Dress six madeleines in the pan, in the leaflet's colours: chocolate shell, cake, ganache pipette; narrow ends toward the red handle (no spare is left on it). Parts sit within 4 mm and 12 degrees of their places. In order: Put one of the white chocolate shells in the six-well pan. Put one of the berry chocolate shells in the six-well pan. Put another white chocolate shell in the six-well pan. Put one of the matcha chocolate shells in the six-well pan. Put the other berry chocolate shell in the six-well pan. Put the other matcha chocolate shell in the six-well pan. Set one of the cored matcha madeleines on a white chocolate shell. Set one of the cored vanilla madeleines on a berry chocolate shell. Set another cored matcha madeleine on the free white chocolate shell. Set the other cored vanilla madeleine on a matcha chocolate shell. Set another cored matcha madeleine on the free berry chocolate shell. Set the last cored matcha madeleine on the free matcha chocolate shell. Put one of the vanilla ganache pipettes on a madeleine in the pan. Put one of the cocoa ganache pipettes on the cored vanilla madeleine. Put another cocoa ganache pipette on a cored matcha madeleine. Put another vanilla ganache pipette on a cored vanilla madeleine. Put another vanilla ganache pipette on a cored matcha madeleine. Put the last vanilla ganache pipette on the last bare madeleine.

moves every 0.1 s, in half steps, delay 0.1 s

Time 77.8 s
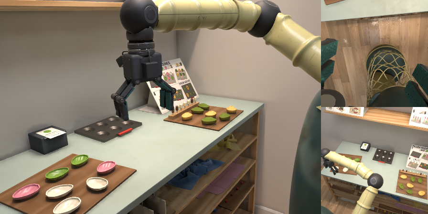C517 R488552417500600500587500550112e583500490

hold
B504500504
B514500515
B526501529
R493504502 B538501542
B548502551
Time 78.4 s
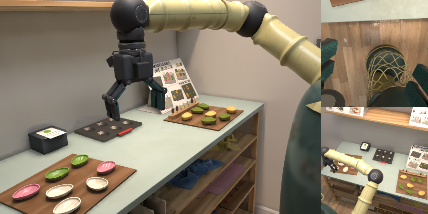C517 R480552416500600500583500555112e573500494

B555503560
B559503564
B561504564
B559503563
B552503554
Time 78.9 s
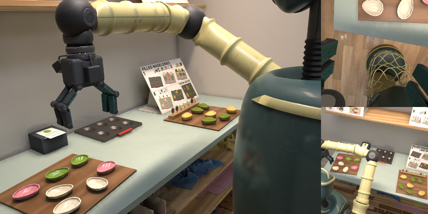C517 R454552410500600500570500572112e525500506

B543502547
B532501533
B520501520
R503498501
R504498500
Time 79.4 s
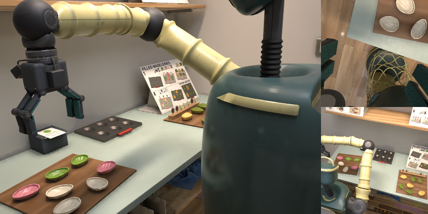C517 R435552403500600500558500581112e492500509

hold
hold
R498500501
R502498499
hold
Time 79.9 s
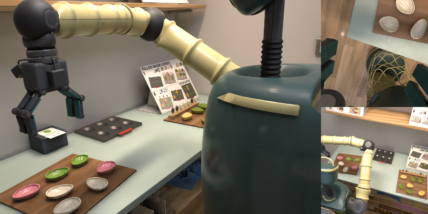C517 R435552403500600500558500581112e492500509

hold
R501512509500512500460
R504524519500528500460
R507536528500550500460
R508548534500568500467
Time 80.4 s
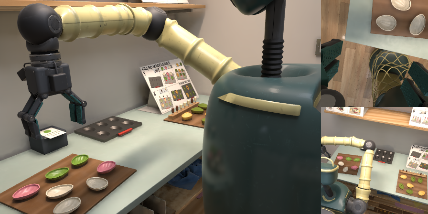C517 R436555406500600500570500572091e493500511

R508552537500582500500
R506552538500588500500
R507550540500590500500
R509552539500590500500
R508552537500590500500
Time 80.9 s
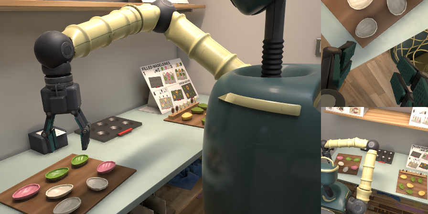C517 R438568415500600500600500508070e501494516

R508552537500590500500e533464497
R507550540500592500500
R509550539500592500500
R507550540500590500500
R507550540500588500500
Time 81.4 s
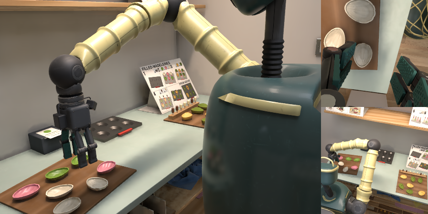C517 R440584427500600500564499423070e509485515

R508548542501590502500e523462473
R509546543503590501500e522460466
R509544543502590499500e520462467
R508544546500588500500e519466466
R508540551501584502500
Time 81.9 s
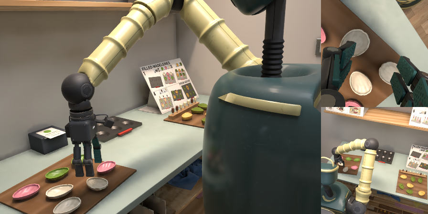C517 R442598439501600500483500401070e515476508

R511536547501572502500
R508528537500552500500
R504518523500530500500
R503508512502514499500
R502502503
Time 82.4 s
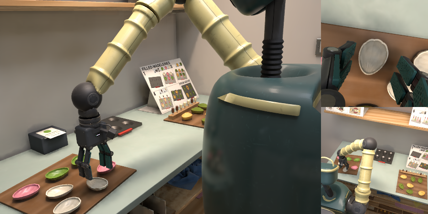C517 R444606449500600499437500422070e518470503

hold
hold
R498510501
R497520499
R496534500500502500500
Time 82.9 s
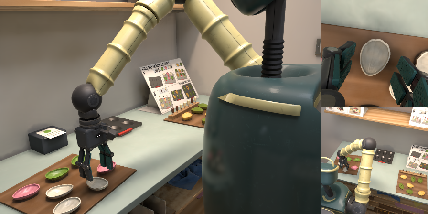C517 R444607449500600500437500422070e517471502

R496542500
R499538498
R500528500
R500516500
R500508500
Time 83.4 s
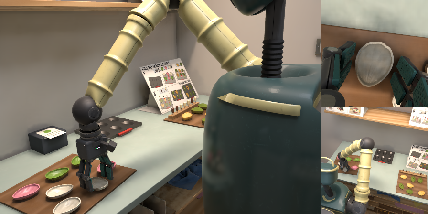C517 R443616449501600500436500423070e511474500

hold
hold
R502500499500500500485
hold
R500500500
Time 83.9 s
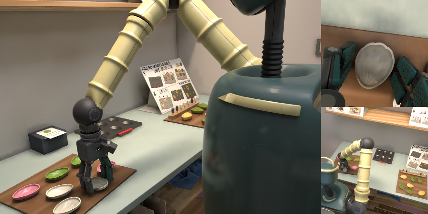C517 R443617449501600500436500423069e511475500

hold
hold
hold
R500486500
R498468501e521484504
R497440511499492503500e537480520
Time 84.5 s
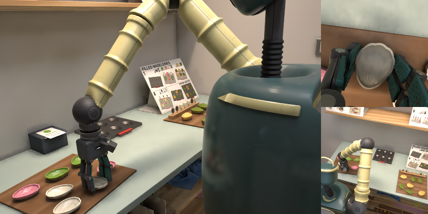C517 R443616449501600500436500423057e511474500

R493422525500482500500e549486545
R484426556500462500500e547508577
R473440585500442500500e543532602
R465464608499428498500e531554614
R463484616499422498500
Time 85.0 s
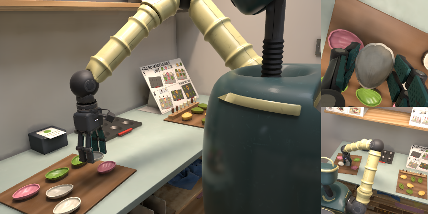C517 R439597464499600500466500406057e523474516

R461496621502418499500
R461500621503416501500
R461502621500418500500
R461502621500418500500
R462502619501418502500
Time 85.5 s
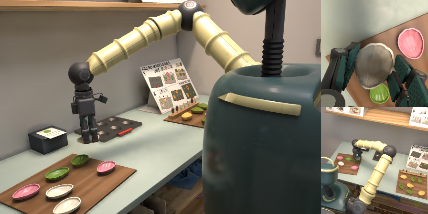C517 R428596496500600499542499409057e529494543

R465502615503420501500
R465502615503420501500
R462502614502422499500
R463502616500422500500
R462502614501422502500
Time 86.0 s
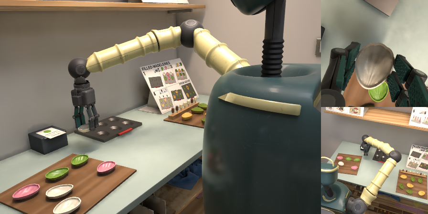C517 R419596525500600499590499457057e531512557

R463502612503422501500
R464500611503422501500e486552515
R465504608501424502500e481560515
R464512606501426502500e479586519
R466520598503426501500e472596516
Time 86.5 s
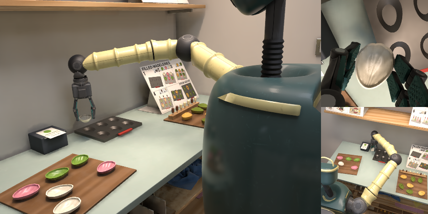C517 R409596556500600499596500529057e529528563

R472534583503430501500
R478534561503440501500
R485526538503458501500
R491516521503476501500
R495508507
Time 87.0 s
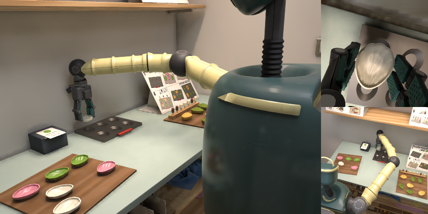C517 R403604577501600499563500578057e522544564

R499502498501498502500
hold
R499498498
R502504499
R507520500
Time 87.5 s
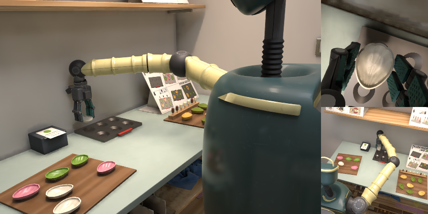C517 R402604578500600500561500579057e522545564

R512534500500502500500
R511542498
R506542499
R502534499
R501524497
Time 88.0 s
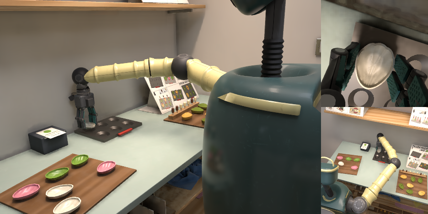C517 R405613578500600500562500579057e524548566

R499516498
R499510498
hold
R502500499500500500513
hold
